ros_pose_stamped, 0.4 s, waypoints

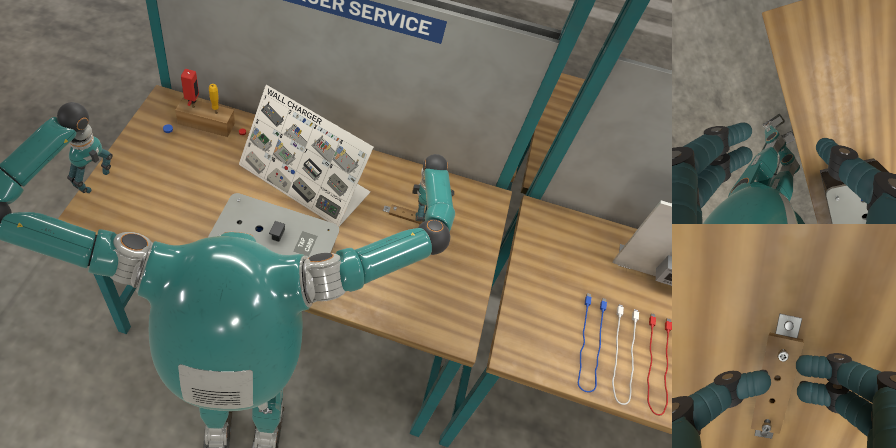R 482 -548 42, 1 0 -100, -100 0 -1, 19, tips 0 -19 129, 12 17 131, -12 17 131. L 288 398 318, 0 0 -100, 84 -54 0, 55, tips 0 37 146, 12 -36 147, -12 -35 146. Base. Camera -805 -202 1737, 58 -3 -81, 5 -100 8
right_pose: {position: {x: 0.4817, y: -0.5479, z: 0.0422}, orientation: {x: -0.706, y: 0.708, z: -0.001, w: 0.003}}
right_gripper: {position: 0.0189}
right_thumb: {thumb_x: 0.0000, thumb_y: -0.0187, thumb_z: 0.1292}
right_index: {index_x: 0.0115, index_y: 0.0172, index_z: 0.1305}
right_middle: {middle_x: -0.0115, middle_y: 0.0173, middle_z: 0.1307}
left_pose: {position: {x: 0.2879, y: 0.3983, z: 0.3177}, orientation: {x: 0.879, y: 0.477, z: 0.001, w: 0.002}}
left_gripper: {position: 0.0551}
left_thumb: {thumb_x: 0.0000, thumb_y: 0.0368, thumb_z: 0.1457}
left_index: {index_x: 0.0115, index_y: -0.0355, index_z: 0.1466}
left_middle: {middle_x: -0.0115, middle_y: -0.0352, middle_z: 0.1462}
base: {forward: 0.0000, left: 0.0000, turn_left: 0.000}

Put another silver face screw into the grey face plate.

right_pose: {position: {x: 0.4817, y: -0.5478, z: 0.0118}, orientation: {x: -0.706, y: 0.708, z: -0.001, w: 0.003}}
right_thumb: {thumb_x: 0.0000, thumb_y: -0.0194, thumb_z: 0.1293}
right_index: {index_x: 0.0115, index_y: 0.0173, index_z: 0.1304}
right_middle: {middle_x: -0.0115, middle_y: 0.0175, middle_z: 0.1309}
left_pose: {position: {x: 0.2880, y: 0.3983, z: 0.3177}, orientation: {x: 0.879, y: 0.477, z: 0.001, w: 0.002}}
left_gripper: {position: 0.0549}
left_thumb: {thumb_x: 0.0000, thumb_y: 0.0365, thumb_z: 0.1457}
left_index: {index_x: 0.0115, index_y: -0.0350, index_z: 0.1466}
left_middle: {middle_x: -0.0115, middle_y: -0.0349, middle_z: 0.1462}
base: {forward: -0.0001, left: 0.0000, turn_left: 0.000}
